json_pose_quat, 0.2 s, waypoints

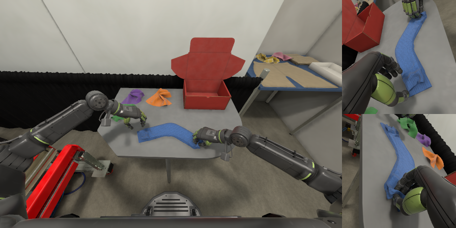R 394 -152 795, 8 13 -99, 54 83 16, 6, tips 16 42 120, 21 63 124, 4 63 124, -12 65 122, -28 67 109. L 452 176 879, 0 0 -100, -37 93 0, 40, tips 15 -19 124, 21 -75 125, 4 -74 125, -13 -75 122, -28 -77 109. Base. Head 0 48. Camera 101 0 1361, 67 0 -74, 0 -100 0
{"right": {"position": [0.394, -0.152, 0.795], "rotation": [0.022, 0.284, 0.956, 0.075], "gripper": 0.006, "thumb": [0.016, 0.042, 0.120], "index": [0.021, 0.063, 0.124], "middle": [0.004, 0.063, 0.124], "ring": [-0.012, 0.065, 0.122], "little": [-0.028, 0.067, 0.109]}, "left": {"position": [0.452, 0.176, 0.879], "rotation": [0.002, 0.187, -0.982, 0.000], "gripper": 0.040, "thumb": [0.015, -0.019, 0.124], "index": [0.021, -0.075, 0.125], "middle": [0.004, -0.074, 0.125], "ring": [-0.013, -0.075, 0.122], "little": [-0.028, -0.077, 0.109]}, "base": [0.000, 0.000, 0.000], "head": [-0.001, 0.837]}

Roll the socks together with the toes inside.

{"right": {"position": [0.395, -0.151, 0.792], "rotation": [0.025, 0.284, 0.955, 0.085], "gripper": 0.000, "thumb": [0.018, 0.053, 0.116], "index": [0.021, 0.053, 0.121], "middle": [0.004, 0.060, 0.123], "ring": [-0.012, 0.062, 0.122], "little": [-0.028, 0.064, 0.109]}, "left": {"little": [-0.027, -0.077, 0.109]}}
